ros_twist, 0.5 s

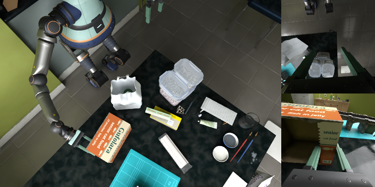R 627 -541 817, 92 18 -34, 19 -98 -1, 37. L 469 100 1148, 0 0 -100, 0 100 0, 80. Camera 838 -451 1841, -22 28 -94, 76 64 1

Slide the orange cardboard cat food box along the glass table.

right_twist: {linear: {x: -0.047, y: 0.002, z: 0.002}, angular: {x: 0.00, y: 0.00, z: -0.07}}
right_gripper: {position: 0.027}
left_twist: {linear: {x: 0.000, y: 0.000, z: 0.000}, angular: {x: 0.00, y: 0.00, z: 0.00}}
left_gripper: {position: 0.080}
